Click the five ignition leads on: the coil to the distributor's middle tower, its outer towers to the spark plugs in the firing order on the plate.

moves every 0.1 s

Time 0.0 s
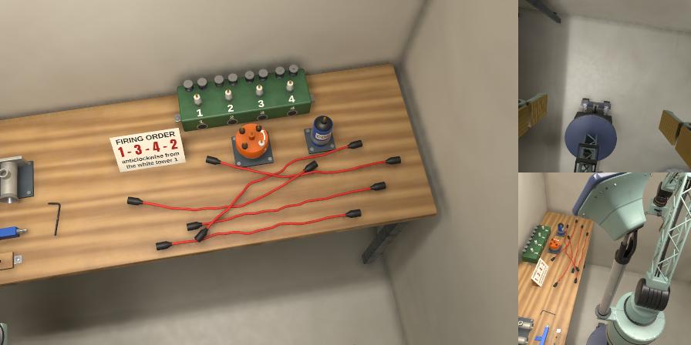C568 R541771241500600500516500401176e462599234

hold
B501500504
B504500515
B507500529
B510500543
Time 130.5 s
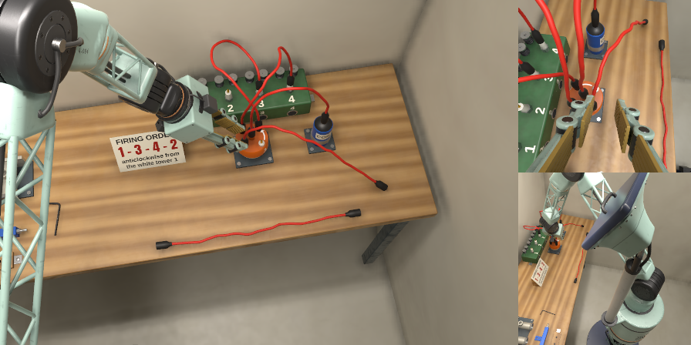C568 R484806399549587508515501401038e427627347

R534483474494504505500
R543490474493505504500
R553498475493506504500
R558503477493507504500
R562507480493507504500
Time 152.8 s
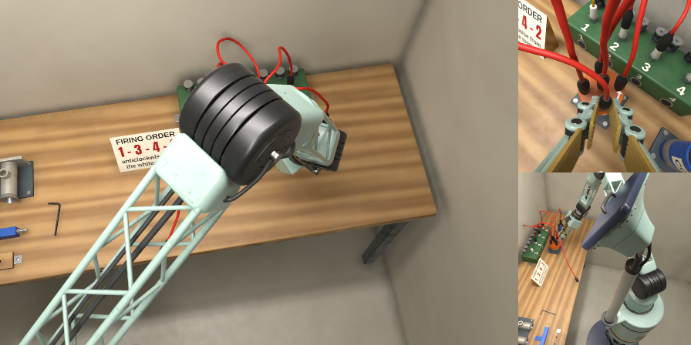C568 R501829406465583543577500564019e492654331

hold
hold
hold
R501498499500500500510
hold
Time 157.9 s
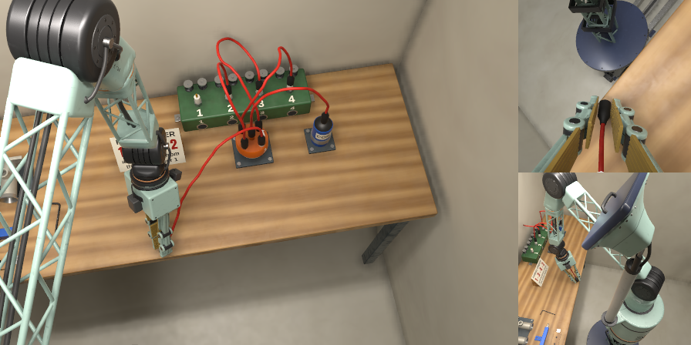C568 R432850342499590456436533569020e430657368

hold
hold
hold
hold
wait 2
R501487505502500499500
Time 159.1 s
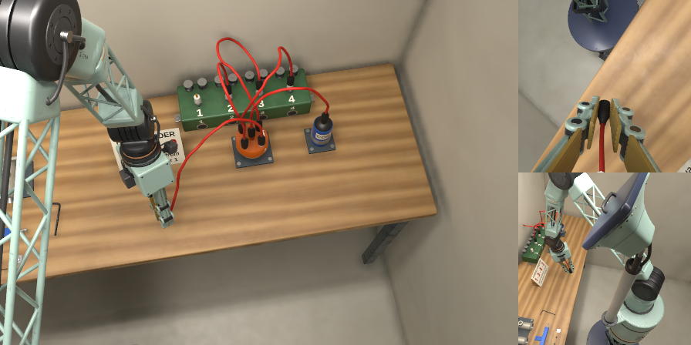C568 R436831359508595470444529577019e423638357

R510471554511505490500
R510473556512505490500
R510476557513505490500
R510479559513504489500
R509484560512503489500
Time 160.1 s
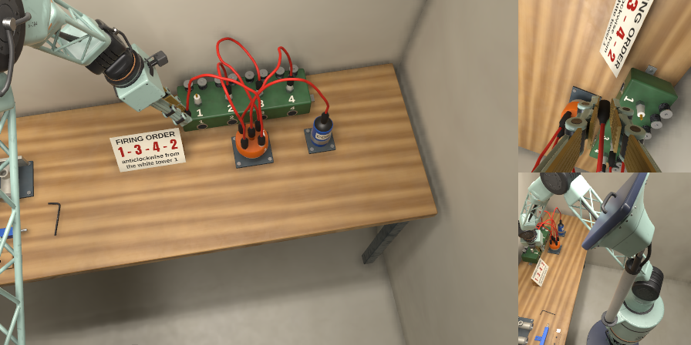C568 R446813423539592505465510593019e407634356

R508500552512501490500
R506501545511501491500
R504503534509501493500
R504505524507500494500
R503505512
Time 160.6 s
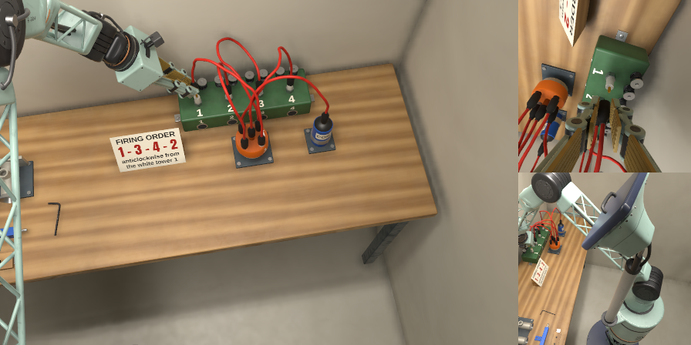C568 R449814442550585515468502595019e403643364

hold
hold
hold
R500501500
hold
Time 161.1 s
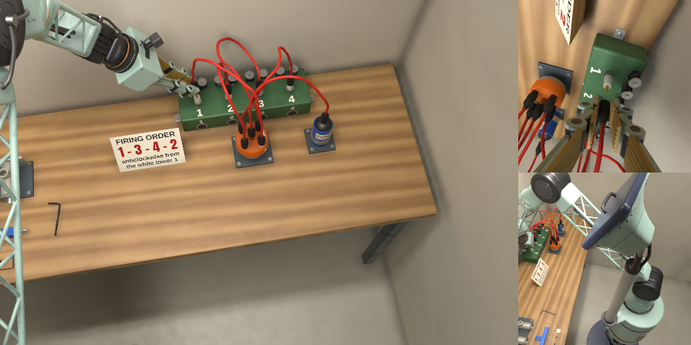C568 R449814442551585517467501595019e402643364

R500503500501501501500
R500509500502503501500
R500513500502503501500
R500514501
R500512500
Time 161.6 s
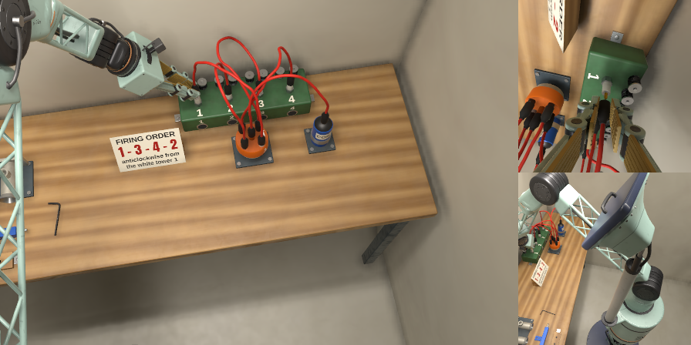C568 R449820442550585517471499596019e403646367

R500511500
R500512500
R501514500500500501500
R501516501499500502500
R503520500499500503500
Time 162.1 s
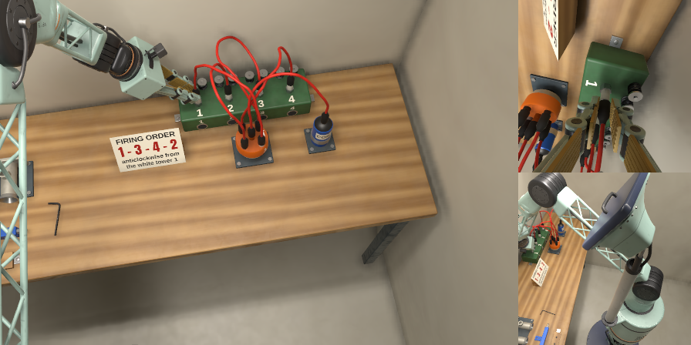C568 R449825442550585516471499596020e403650369

R503520500499500503500
hold
hold
R502510500499500502500
R501504499500499500500
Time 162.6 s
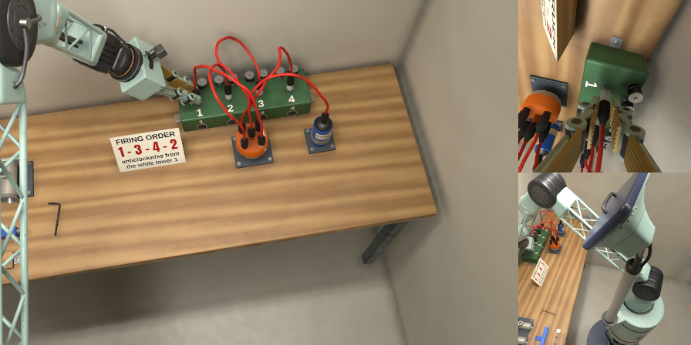C568 R449825442550585517471498596019e403651370

R501501499
R501499499500500501500
R501498499
hold
hold
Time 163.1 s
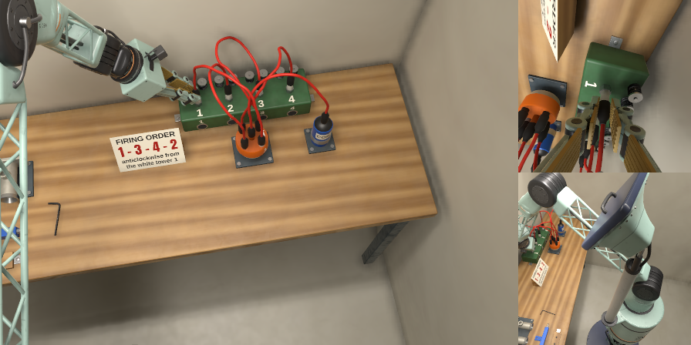C568 R449825442550585518470497595019e403650369

R500498499498501500510
hold
R501498499501500499500
hold
R500500500
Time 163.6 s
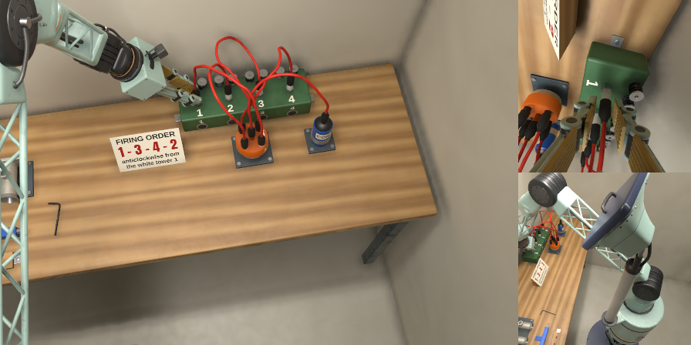C568 R449824442550585517471498596030e403650369

hold
hold
hold
R494491498
R488480496
R481468491501499500500
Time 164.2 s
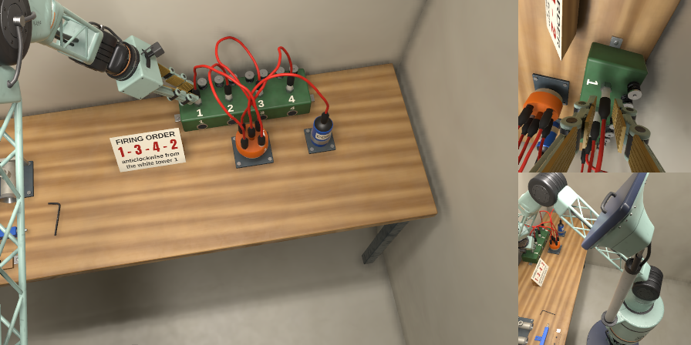C568 R447820441550585517471498596029e401647367

R479463488501498500500
R481463482501498500500
R484469477500499500530
R492480471
R500489466499501500500
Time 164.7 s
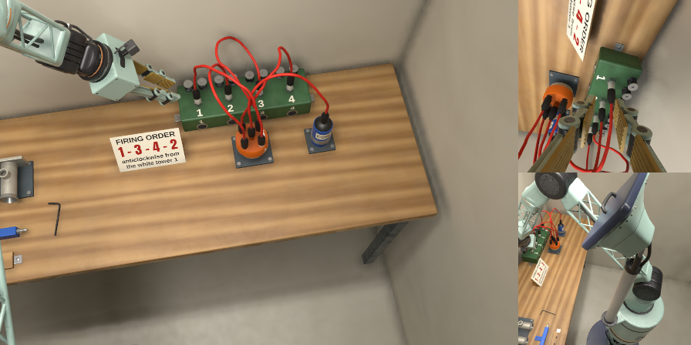C568 R438803431550584521467495594040e395630354

R508497457499502500500
R511502449498503500500
R511501448
R508498452497503500500
R503493460
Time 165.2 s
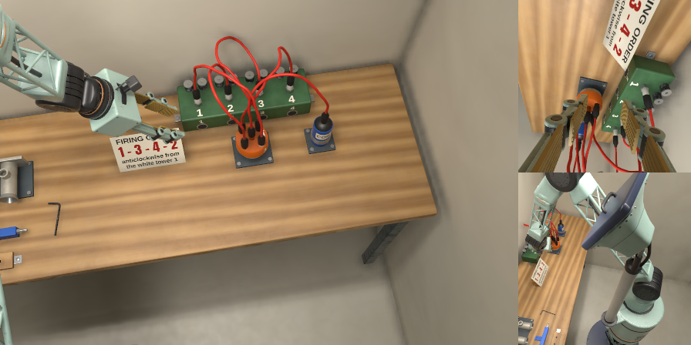C568 R442802406550584520470496595059e398621345

R500492471497502500500
R500495484497501500500
hold
hold
hold
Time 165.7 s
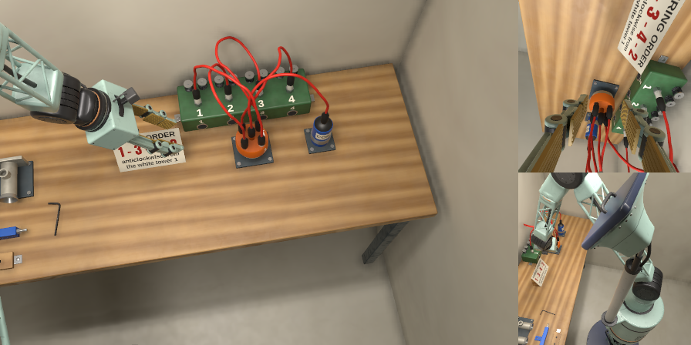C568 R442799398550585517470498595059e398617341

hold
hold
hold
hold
hold
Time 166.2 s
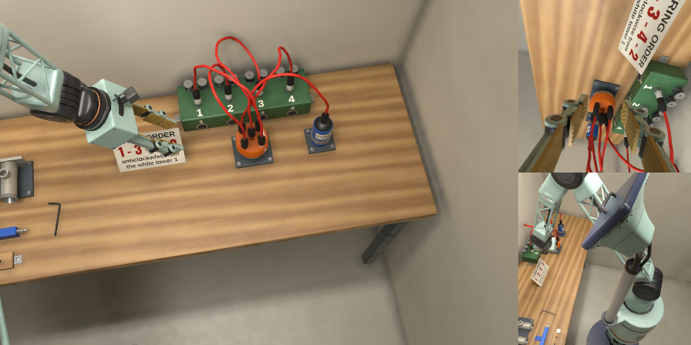C568 R442799398550585517471498596059e398617341

hold
hold
hold
hold
hold
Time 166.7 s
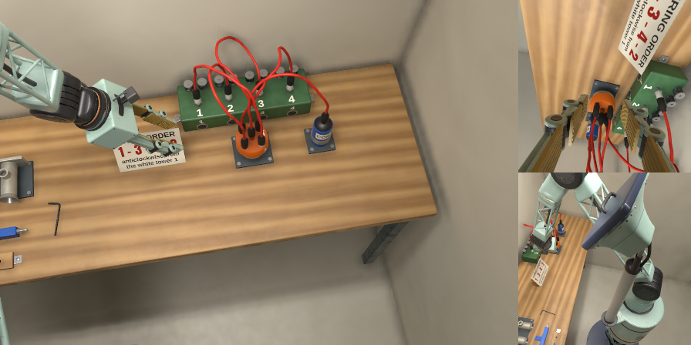C568 R442799398550585517471498596059e398617341

done
